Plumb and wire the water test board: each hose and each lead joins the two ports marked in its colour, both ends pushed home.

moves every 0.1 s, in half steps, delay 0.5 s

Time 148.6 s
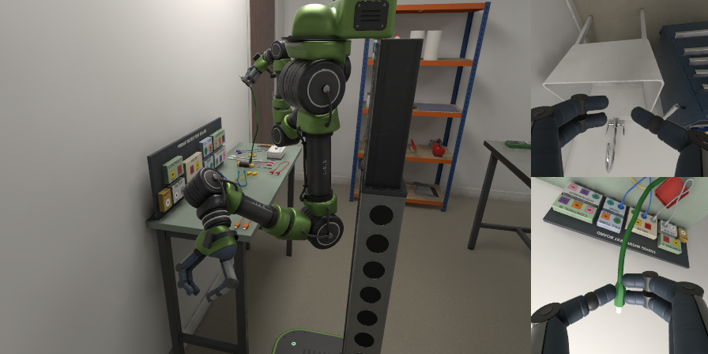C521 R478542645428569511508525403006t500489627i512511630m488511630e524593613 L468620392473580447589501455026t500522629i512479630m488479630e538615457

hold
hold
B500496500
B501487500
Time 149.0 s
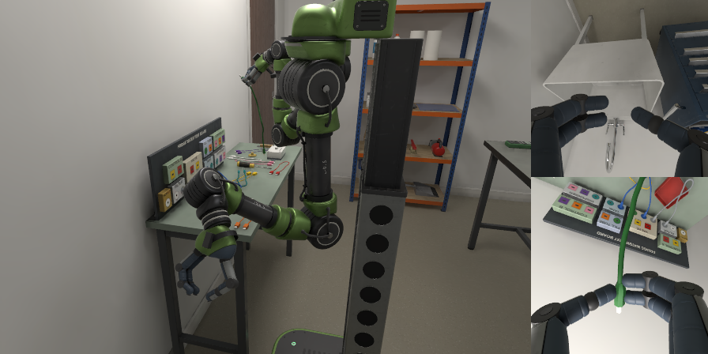C521 R478542645428569511508525403006t500489627i512511630m488511630e525593614 L468620392473580447589501455026t500522629i512479630m488479630e538615457

B501481500
B501484500
hold
hold
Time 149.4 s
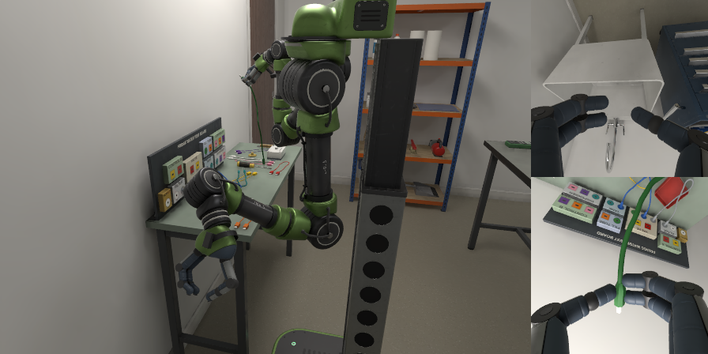C521 R478541645428569511508525403006t500489627i512511630m488511630e525593614 L468620393473580447589501455026t500522629i512479630m488479630e539615458

hold
hold
hold
hold
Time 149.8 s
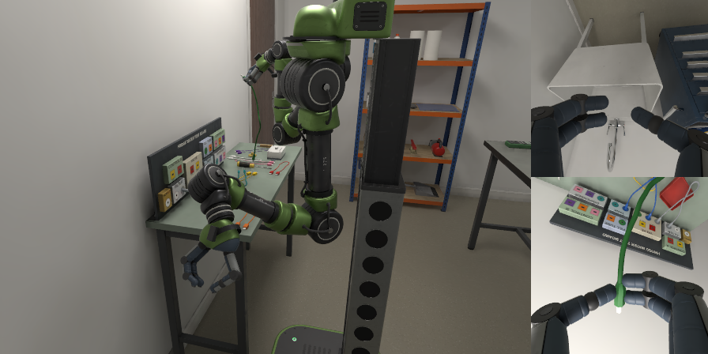C521 R480542652428569511508524403006t500489627i512511630m488511630e526593620 L469620400473580446589500455026t500522629i512479630m488479630e540615463

hold
hold
R501498498
hold
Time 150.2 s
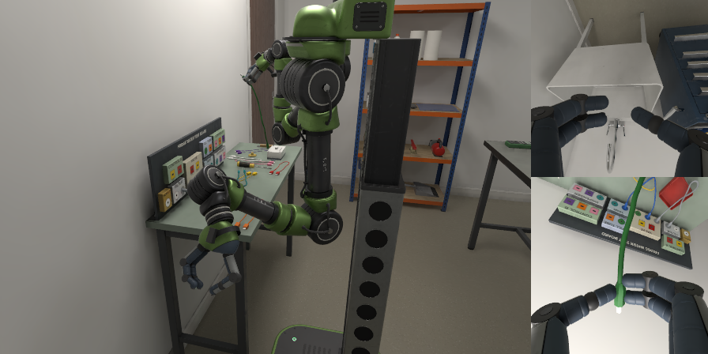C521 R479541649428569511509525404006t500489627i512511630m488511630e525593620 L469621397473580447589501455026t500522629i512479630m488479630e539615464

hold
hold
hold
hold
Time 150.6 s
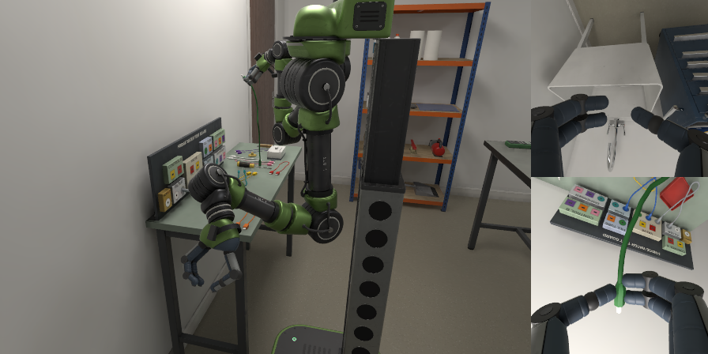C521 R479542652428569511508524403006t500489627i512511630m488511630e526593620 L469620399473580446589500455026t500522629i512479630m488479630e540615464

hold
hold
hold
hold
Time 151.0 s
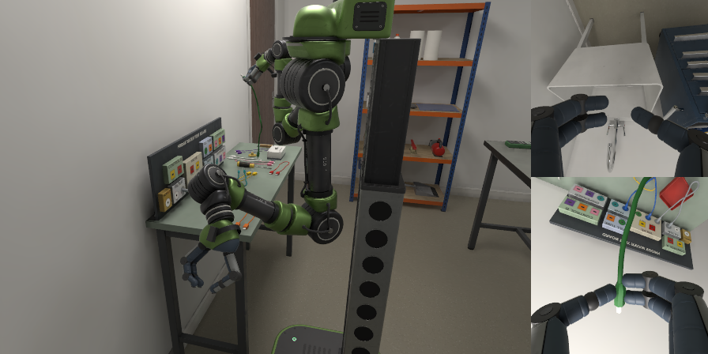C521 R479542651428569511508525403006t500489627i512511630m488511630e526593620 L469620399473580447589501455026t500522629i512479630m488479630e540615463

hold
R497518511499500490500
R494542523498502478500
R500576527497504463500
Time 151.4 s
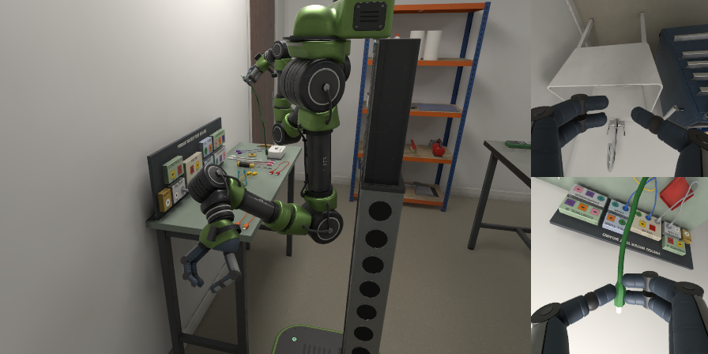C521 R479542651428569511508525403006t500489627i512511630m488511630e526593620 L469620399473580447589501455026t500522629i512479630m488479630e540615463

R511604522497506455500
R522628504494508452500
R526640484491508450500
R515642458488506453500
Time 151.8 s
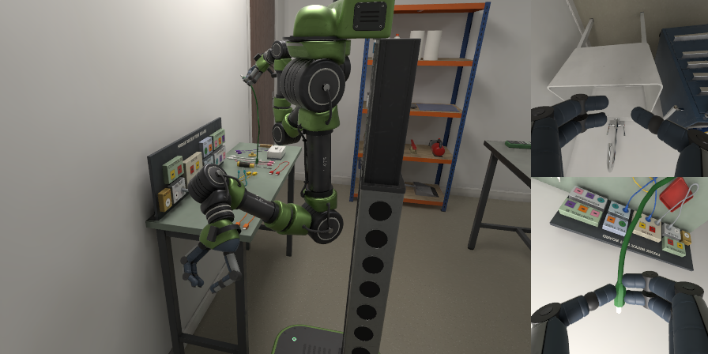C521 R479545653432572511509523403006t500489627i512511630m488511630e525593619 L469620399473580447589501455026t500522629i512479630m488479630e540615463

R492640440485506457500
R458632437483508463500
R431626443482514468500
R413624455486520473500
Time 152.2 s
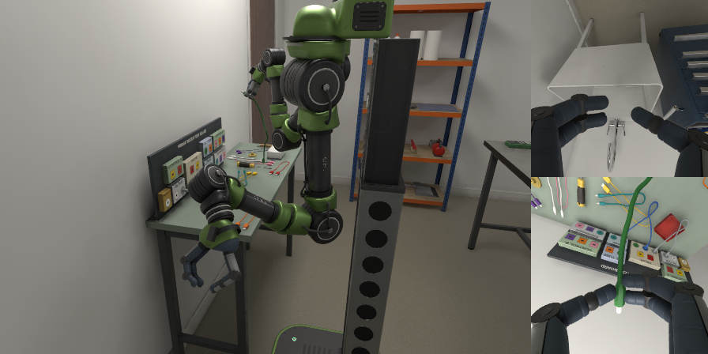C521 R482566655454588510511517402006t500489627i512511630m488511630e526600609 L469620399473580447589500455026t500522629i512479630m488479630e540615463

R407626463491526476500
R411628468496526480500
R416632471499526484500
R418634479500522487500
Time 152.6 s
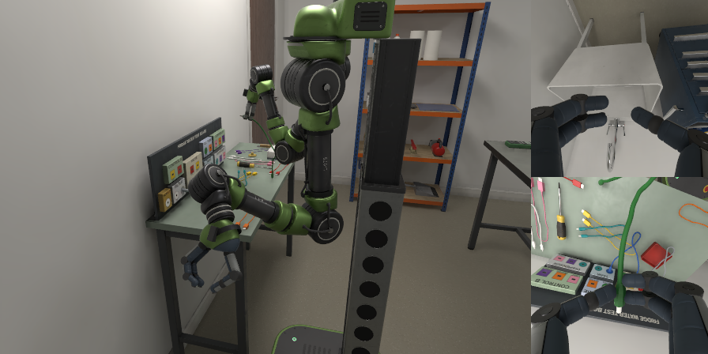C521 R477589645476597503509505401006t500489627i512511630m488511630e527607593 L469620398473580447589501455026t500522629i512479630m488479630e540615463

R421636486501516489500
R420636497
R419636508
R419628516
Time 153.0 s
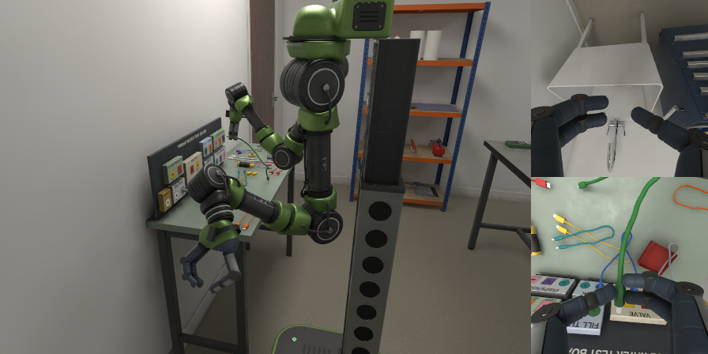C521 R463609640489599501496500400006t500489627i512511630m488511630e525608587 L469620399473580447589500455026t500522629i512479630m488479630e540615463

R420616520
R430588519
R444556515
R466526510499500504500
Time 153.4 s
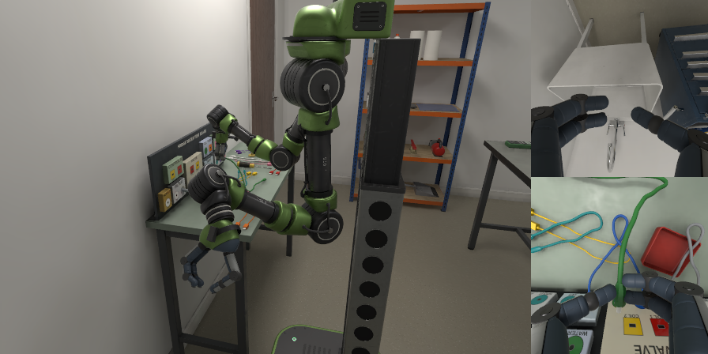C521 R449633638496600502487501401006t500489627i512511630m488511630e522608584 L469620398473580447589501455026t500522629i512479630m488479630e540615464

hold
hold
hold
hold
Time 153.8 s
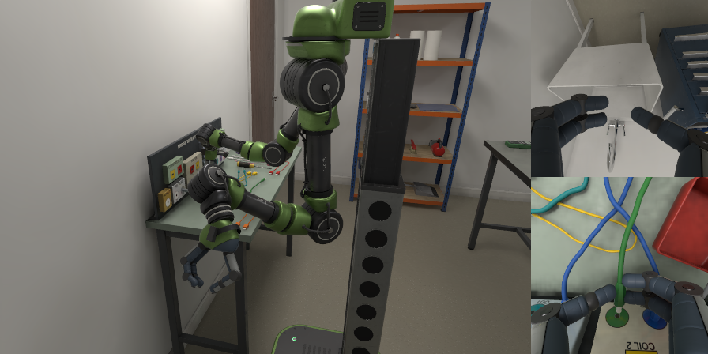C521 R436652641496600502487501401006t500489627i512511630m488511630e515604586 L469620399473580447589501455026t500522629i512479630m488479630e540615464

hold
hold
R500498500
hold
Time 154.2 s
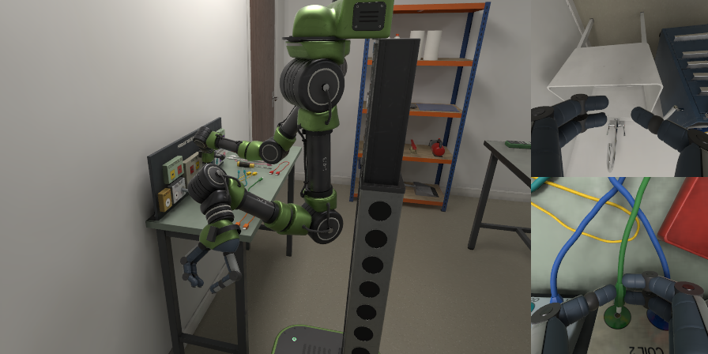C521 R433655642495600501487501401006t500489627i512511630m488511630e512602587 L469620398473580447589501455026t500522629i512479630m488479630e540615464

R501498502
hold
hold
hold
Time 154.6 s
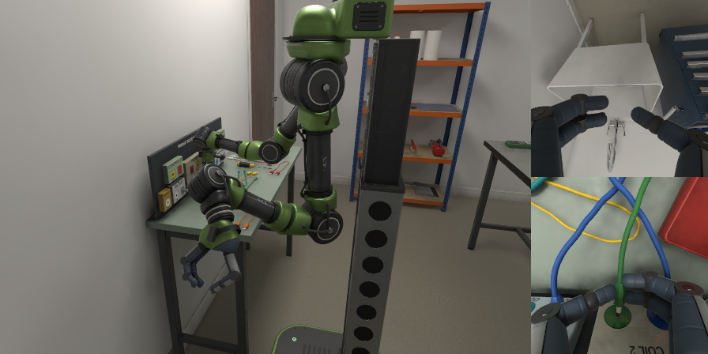C521 R432655642494600501487501401006t500489627i512511630m488511630e512602587 L469620398473580447589500455026t500522629i512479630m488479630e540615464

R498498501
R496498501502498501500
R494498502
R494500502
R492498502
R490498501
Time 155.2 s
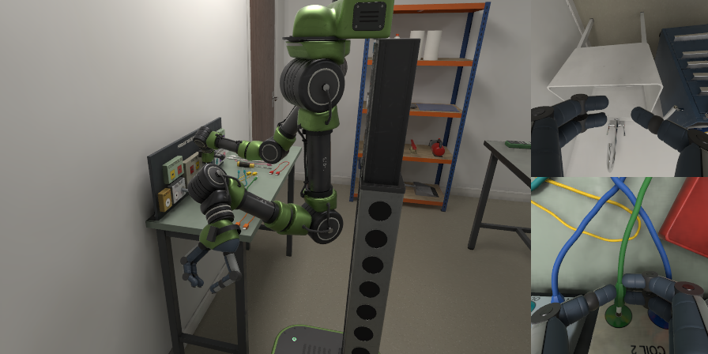C521 R432655642494600501487500401006t500489627i512511630m488511630e511602587 L469620398473580447589501455026t500522629i512479630m488479630e540615464

R488498502
R486496502
R489496503
hold
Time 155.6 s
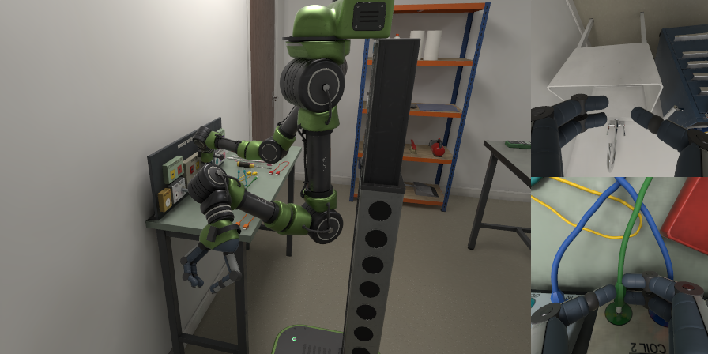C521 R431655643494600502488501401006t500489627i512511630m488511630e511601588 L469620398473580447589501455026t500522629i512479630m488479630e540615464

hold
hold
hold
hold
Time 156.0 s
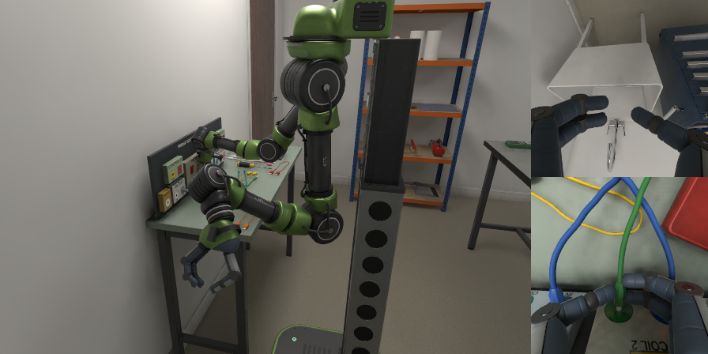C521 R430655643494600502488501401006t500489627i512511630m488511630e509600588 L469620398473580447589501455026t500522629i512479630m488479630e540615464

R486494502502500506500t500515489i500487492m500485491
R476492505503500510500t500519486i500484490m500482489
R471490507503500510500t500519486
R467488508502500508500m500481488
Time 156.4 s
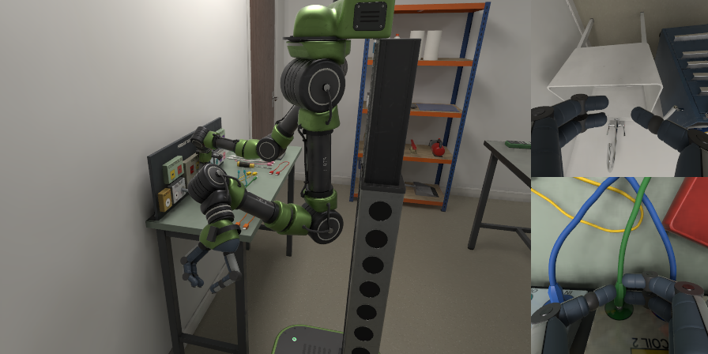C521 R429655643494600502488501401006t500489627i512511630m488511631e509600588 L469620398473580447589501455026t500522629i512479630m488479630e540615463

R469488507i500483490
hold
R490494501
R501496498
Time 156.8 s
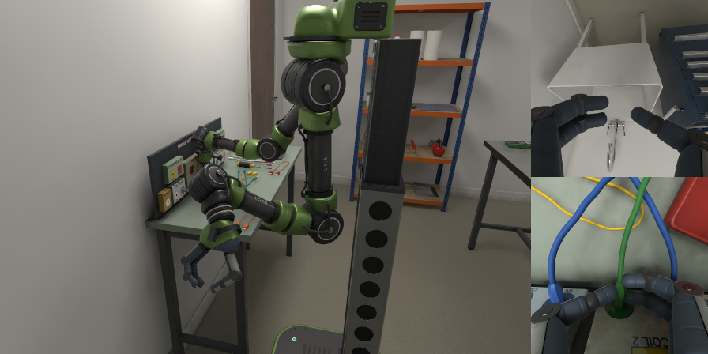C521 R428655643491600503487502401004t500490626i512512630m488512631e509600588 L469620398473580447589501455026t500522629i512479630m488479630e540615463

R505496496
R507496496
R503496497
R498496499
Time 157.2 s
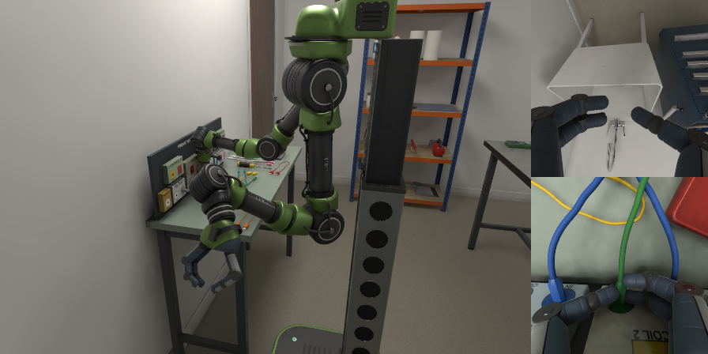C521 R427654644490599503487502401003t500491625i512512630m488512632e508599589 L469620398472580447589501455026t500522629i512479630m488479630e540615463

hold
R496496499501500502500
hold
hold
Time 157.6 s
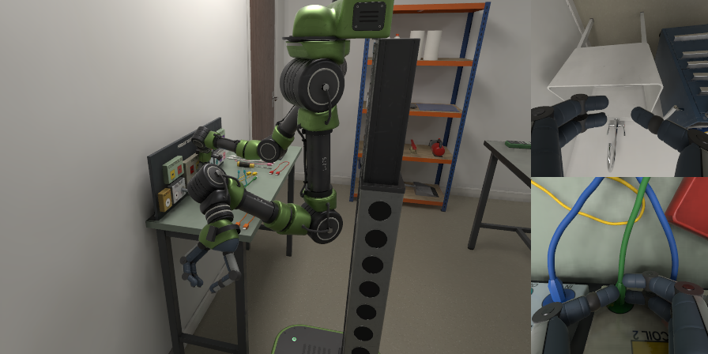C521 R427654644489599503487502401003t500491625i512512630m488512631e510601588 L468620399473580446589500455026t500522629i512479630m488479630e539615463

R498498499t500516488 L484502509496512501500
Rt500510493i500489493m500487491 L463506522494522502500
R500498500t500498500i500500498m500499496 L433510541498534501500
Rt500488504i500508501m500508499 L410512561503540497500
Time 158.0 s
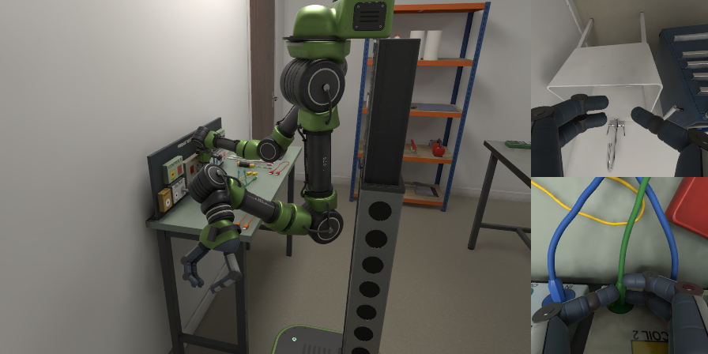C521 R427654644489599503487502401003t500491625i512512630m488512632e510600588 L469620398473580447589501455026t500522629i512479630m488479630e540615464

R500496500t500487505i500510501m500510500 L401514586508548493500
R502492499t500488504i500509501m500509501 L405514608508552493500
R512474498t500495501i500504500m500504500 L421512626508554493500
R529456498t500499500m500501500 L439510639508556491500
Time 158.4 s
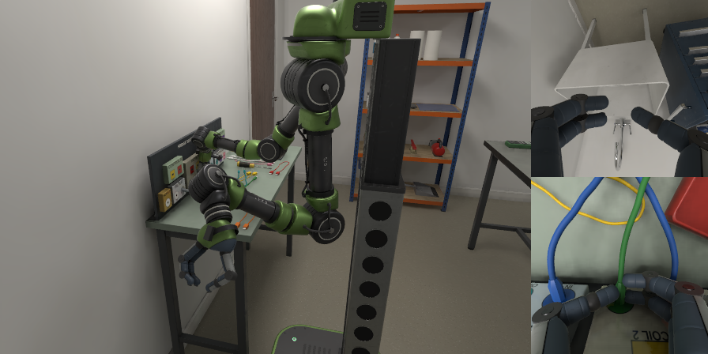C521 R427654644489599503487502401005t500490625i512512630m488512631e510600588 L463621402467579448584500446026t500522629i512479630m488479630e541615463

R565442499500508500500t500501500 L456510647508556491500
R601442501500520500500 L470510651505558490500
R637446505498534501500 L482510656505558490500
R659452507498546501500 L493510657505558490500
